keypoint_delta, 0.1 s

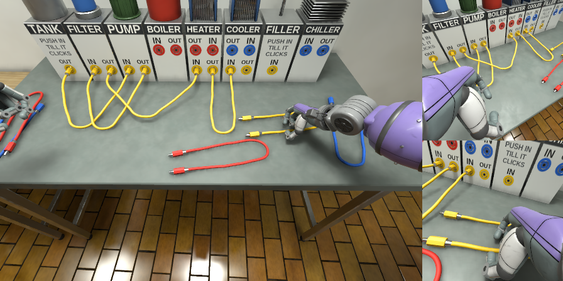R 237 490 428, -37 93 3, 8 0 100, 16, tips 17 25 106, 17 69 108, 6 43 74, -10 40 66. L -402 310 282, 41 87 -26, -18 -21 -96, 16, tips 17 -25 106, 17 -69 108, 6 -43 74, -10 -40 66. Base. Head 0 52. Camera 502, 0 79 62, 100 0 0

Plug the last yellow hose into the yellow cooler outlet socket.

R499480500499499496499499505t500500500i500500500m500500500r500501500 Lt500500500i500500500m500500500r500500500 B500500500 E501500
